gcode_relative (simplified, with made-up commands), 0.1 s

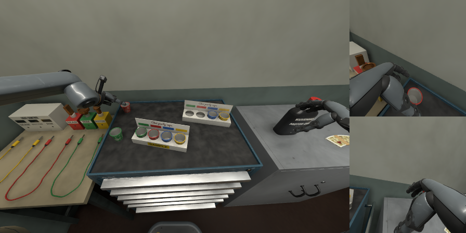R 453 -480 157, 52 18 -84, 80 -45 40, 88, tips 16 -6 123, 28 99 124, 6 99 125, -17 98 121. L 649 309 94, 50 -48 -72, -61 -79 10, 60, tips 17 5 124, 28 -98 125, 6 -44 75, -13 -41 66. Camera 133 0 464, 73 0 -69, 0 -100 0

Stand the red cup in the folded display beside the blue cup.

T2 G91 G1 X2.5 Y-1.3 Z-5.6
T2 M100 (thumb) 0.1 -1.3 0.1
T2 M100 (index) 0.2 1.6 0.0
